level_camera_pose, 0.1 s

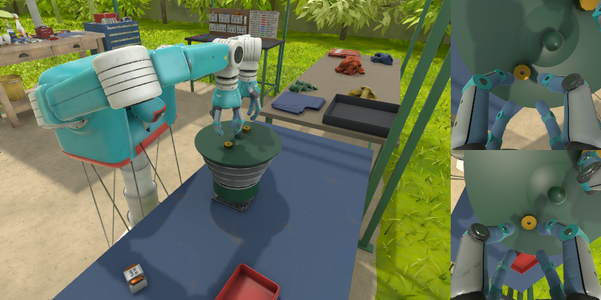R 8 354 675, 1 100 -1, 81 -1 -59, 44, tips 0 -29 123, 29 0 123, 0 29 123, -29 0 123. L 71 368 798, -1 100 1, -58 0 -81, 44, tips 0 29 123, 28 0 123, 0 -28 123, -28 0 123. Base. Camera 679, 1 54 84, 100 -1 0
R502589419501600499581499441044t500500500i500500500m500500500r500500500 L518592450499600501442500419044t500500500i500500500m500500500r500500500 B500500500

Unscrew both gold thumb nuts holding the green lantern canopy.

R502592419501600500581499441044 L517593448499600501442500419044i501500500m500499500r499500500
